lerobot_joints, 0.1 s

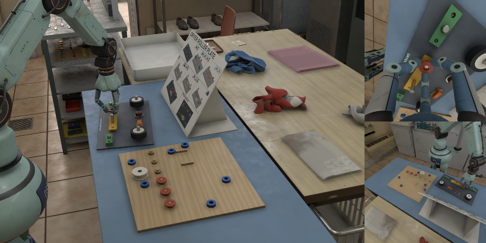R joints -48 45 92 -4 40 59, 361 414 903, 0 0 -100, 99 -13 0, 25, tips 0 -18 147, 18 11 146, -19 11 146. Torso joints 321. Base. Camera 260 -1212 1685, 20 86 -47, 97 -25 -4
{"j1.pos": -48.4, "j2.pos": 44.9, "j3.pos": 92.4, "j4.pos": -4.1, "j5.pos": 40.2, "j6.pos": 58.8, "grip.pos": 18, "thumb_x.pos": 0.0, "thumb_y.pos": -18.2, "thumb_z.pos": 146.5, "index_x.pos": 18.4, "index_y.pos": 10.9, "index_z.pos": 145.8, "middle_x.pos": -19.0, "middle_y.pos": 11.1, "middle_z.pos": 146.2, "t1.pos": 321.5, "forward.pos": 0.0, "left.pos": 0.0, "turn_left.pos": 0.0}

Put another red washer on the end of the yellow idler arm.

{"j1.pos": -48.3, "j2.pos": 45.5, "j3.pos": 92.2, "j4.pos": -4.2, "j5.pos": 39.7, "j6.pos": 58.8, "grip.pos": 7, "thumb_x.pos": 0.0, "thumb_y.pos": -10.5, "thumb_z.pos": 143.0, "index_x.pos": 9.0, "index_y.pos": 6.3, "index_z.pos": 141.7, "middle_x.pos": -8.1, "middle_y.pos": 4.5, "middle_z.pos": 141.2, "t1.pos": 321.5, "forward.pos": -0.1, "left.pos": 0.0, "turn_left.pos": 0.0}
